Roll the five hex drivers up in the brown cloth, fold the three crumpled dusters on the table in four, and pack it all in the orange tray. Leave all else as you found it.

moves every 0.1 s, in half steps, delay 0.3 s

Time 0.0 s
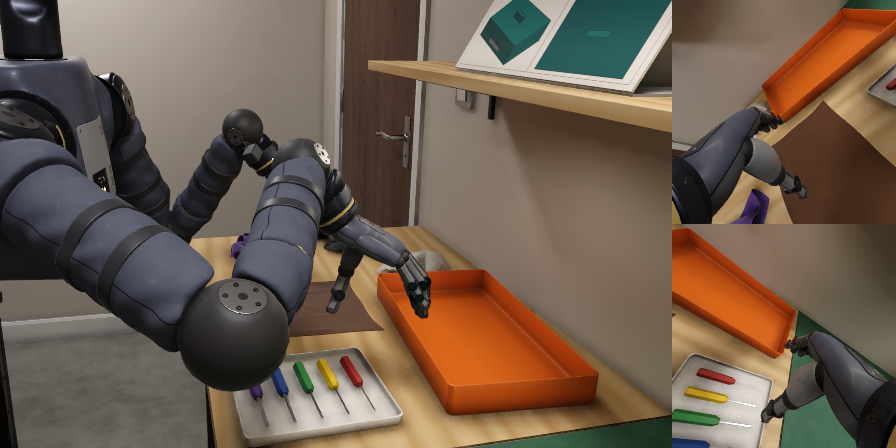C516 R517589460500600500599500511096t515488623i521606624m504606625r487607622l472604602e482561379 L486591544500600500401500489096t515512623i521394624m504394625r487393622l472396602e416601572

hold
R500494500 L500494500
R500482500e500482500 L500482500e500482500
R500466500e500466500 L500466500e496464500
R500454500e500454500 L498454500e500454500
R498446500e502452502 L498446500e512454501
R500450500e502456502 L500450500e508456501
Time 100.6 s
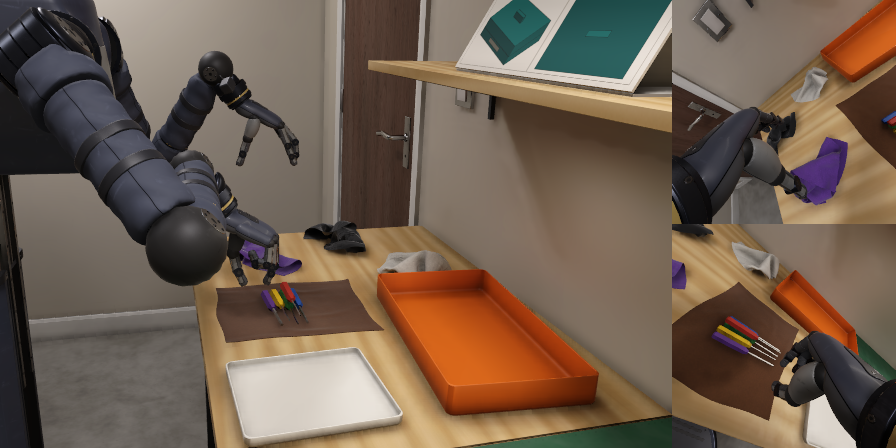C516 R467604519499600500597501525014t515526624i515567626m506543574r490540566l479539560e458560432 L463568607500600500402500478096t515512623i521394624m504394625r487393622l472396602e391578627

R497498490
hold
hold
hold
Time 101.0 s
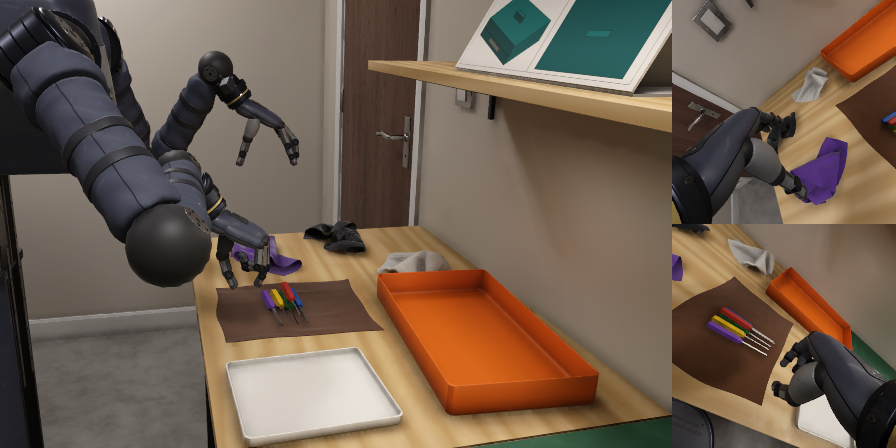C516 R464603513500600500597500525014t515526624i515567626m506543574r490540566l479539560e456558427 L463568607500600500402500478096t515512623i521394624m504394625r487393622l472396602e391578627

Rt501498501i500502500 L500502498t500492501i500508501m500508500r500508500l500506503e498496506
R500502500 L500506494t500489501i500512501m500512500r500512500l500509505e493492514
R498504500t500498500 L499512488500502500500t500488501i500513501m500512500r500512500e487490517
R498504500500498500500 L497520482t500488500i500511500m500512500r500512500l501506503e483496509
R498506498500496500500 L498528474500502500500t500488500i500511500m500512500r500512500l501509503
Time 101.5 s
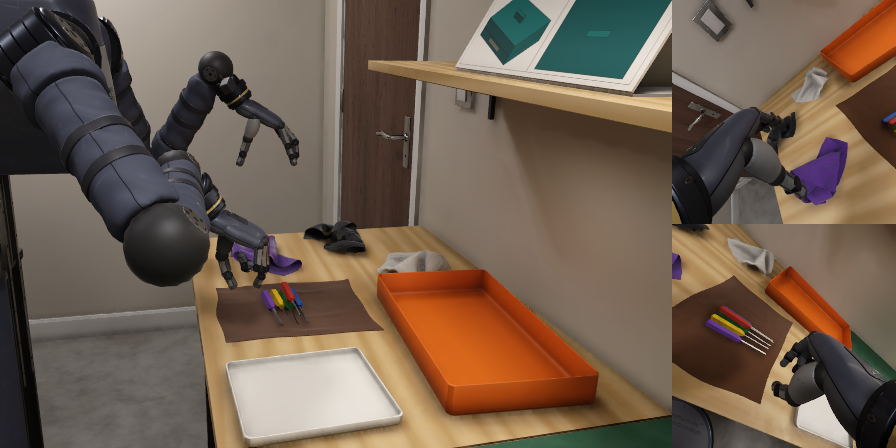C516 R464602513500600500597500525015t515525624i515568626m506543574r490540566l479539560e456558427 L463569607500600500402500478094t515508624i521400625m504398625r488398622l472399604e390577629

R498506498500496498500 L498532468500502500500t500488500i500511500m500512500r500512500l501510502
R498508498500496498500 L499536462500504498500t500488500i500511500m500512500r500512500l500510501
R498508498500496500500 L497542460500504498500t500489500i500512500m500512500r500512500l500512500
R498508498500496500500e502492494 L497542460t500490500i500511500m500511500r500511500l500512500
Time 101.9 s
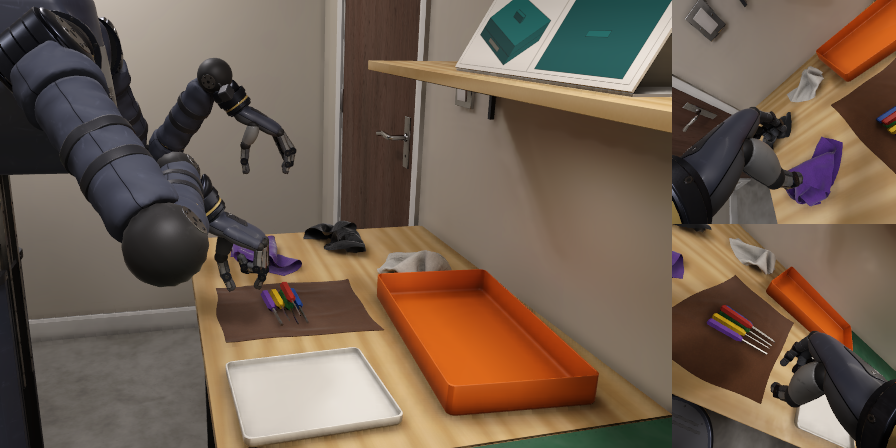C516 R464604513500600500596500527017t515524624i515569626m506544574r490540566l479539560e455558426 L463574602500600500402500480063t515492624i521415626m504414625r488414622l473410609e387578628

R498508498500496500500 L499542460500504500500t500492500i500506500m500505500r500505500l500505500
R500508498500496500500 L499542458t500498500i500503500m500504500r500503500l500505500
R498510498500494500500 L499542460500504500500m500501500
R498510498 L497542460500504498500t500496499i500504499m500503499
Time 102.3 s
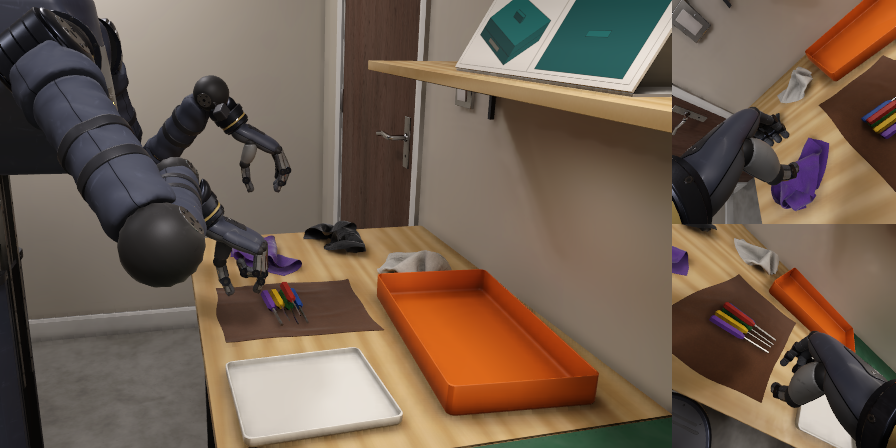C516 R464605513501600500595499530017t515524624i515569626m506544574r490540566l479539560e455556425 L463582594501600500402501482036t515479625i521429626m504428625r488428622l473425609e383581624

R498508500500496498500 L497542460500504498500t500498500i500501500m500501500
R498508498500496498500 L497542460i500499500e477518462
R498508498500494500500 L499542460498504500500i500498500m500499500e479516460
R498508498500494500500 L497542460
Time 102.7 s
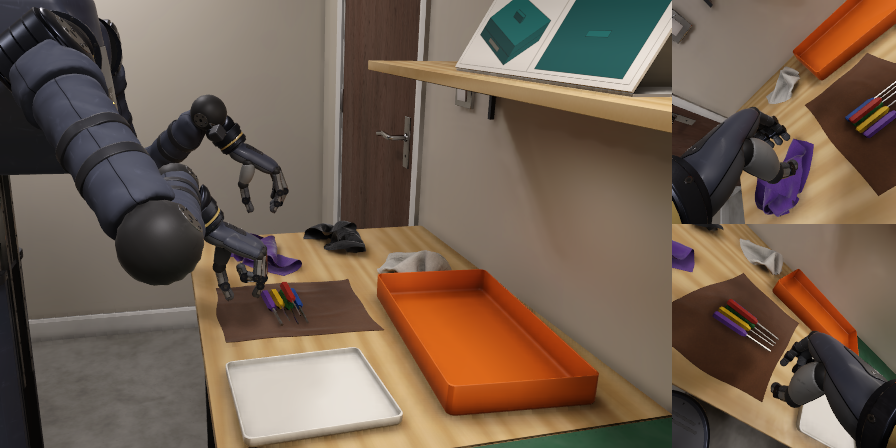C516 R464607512501600500595499533017t515524624i515569626m506544574r490540566l479539560e454556424 L463591585501600500401501485029t515476624i521432625m504431625r488430622l473428609e379584619

R498510498 L495542460500504498500
R496512500500496500500 L489540461
R496512500 L482538465500502500500
R498514498 L474534466500502500500
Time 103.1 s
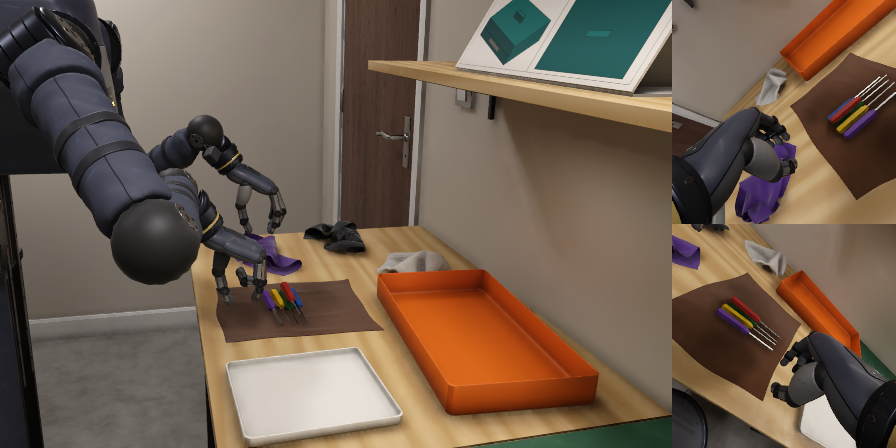C516 R463609512502600500593498536017t515524624i515569626m506544574r490540566l479539560e454556423 L462600576501600500401501487030t515476624i521431625m504431625r488430622l473428609e375587612

R498516498 L468534468
R498516498 L466534470
R498518500 L464532471
R498520500 L466532474
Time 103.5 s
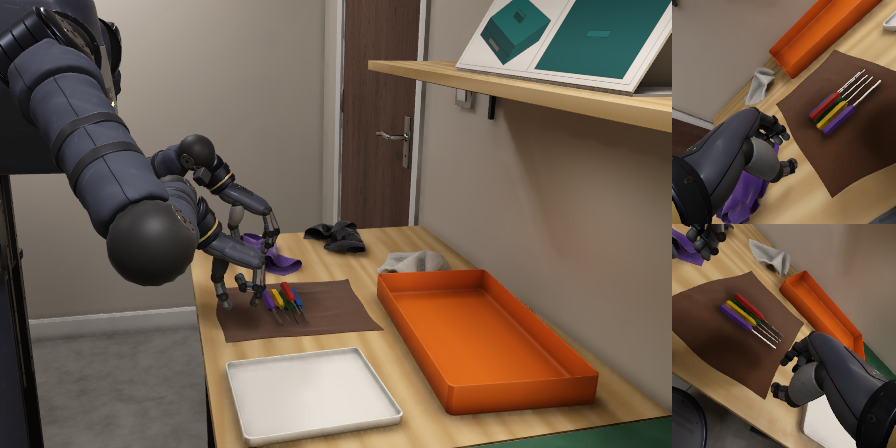C516 R463612512502600500593498538017t515524624i515569626m506544574r490540566l479539560e453556422 L458608569502600500401502489030t515476624i521431625m504430625r488430622l473428609e368587608

R498520500 L473532478
R498522500 L483530487
R500524500 L492526495
R500520500 L498520500
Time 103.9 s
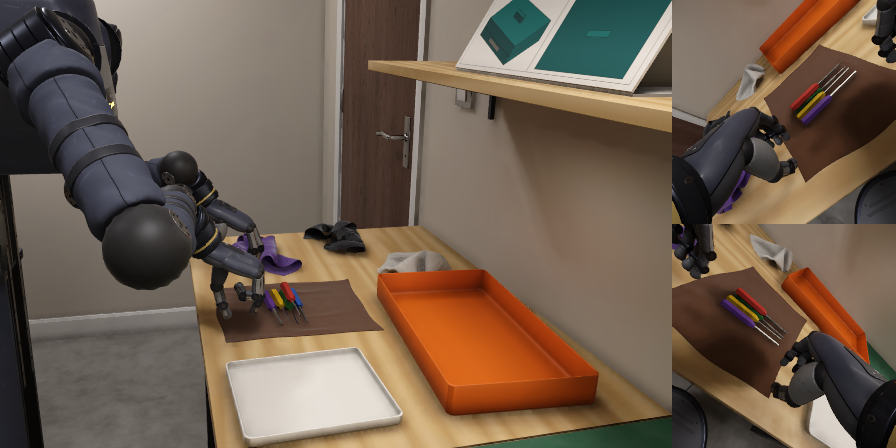C516 R462616511502600500593499538017t515524624i515569626m506544574r490540566l479539560e451557422 L451616563502600500401502489030t515476624i521431625m504430625r488430622l473428609e361586605

R500514500 L500514500
hold
L500502500
hold
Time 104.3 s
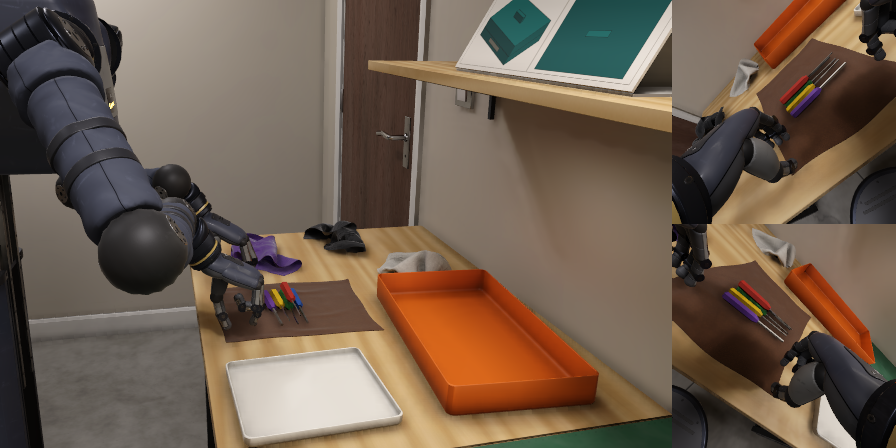C516 R462621511501600500593499538017t515524624i515569626m506544574r490540566l479539560e450559422 L449620561502600500401502489030t515476624i521431625m504430625r488430622l473428609e359586605

hold
R500504500 L500504500
R500508500 L500508500
R500510500 L500510500
R502512500e504500502 L500512500
